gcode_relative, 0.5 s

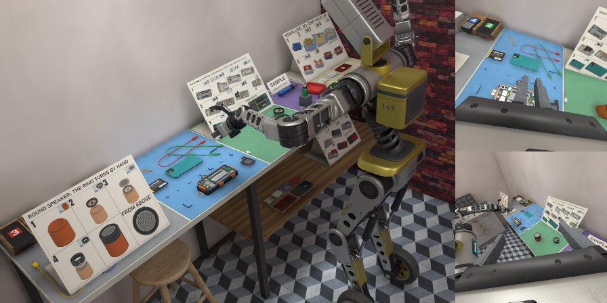R 325 -287 543, 47 82 -34, 87 -50 0, 110. L 449 453 227, 80 7 -59, 8 -100 0, 14. Base. Camera -784 1435 1125, 65 -54 -53, -69 -71 -13

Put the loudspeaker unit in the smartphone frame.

T1 G91 G1 X0.3 Y0.8 Z-0.2
T2 G91 G1 X-0.7 Y1.1 Z-0.1 A0.0 B-0.1 C0.5 S14.3
M100 (base) 0.0 0.0 12.3
